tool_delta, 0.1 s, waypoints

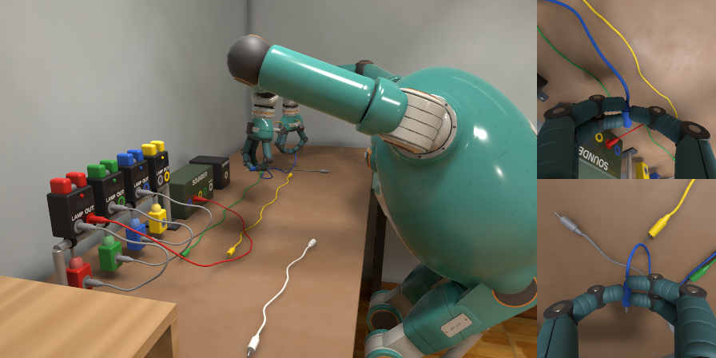R 84 345 1479, 5 98 17, -89 13 -45, 3, tips 0 -11 130, 12 8 131, -12 10 132. L -35 313 1128, -13 99 -6, 55 2 -84, 3, tips 0 11 129, 12 -9 129, -12 -9 131. Base. Camera 414, 0 29 96, 100 0 0

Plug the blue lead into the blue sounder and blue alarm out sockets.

R543538481501500485497t500516488i500488492m500484490 L487517487502500514497t500485490i500511494m500514492 B500500500
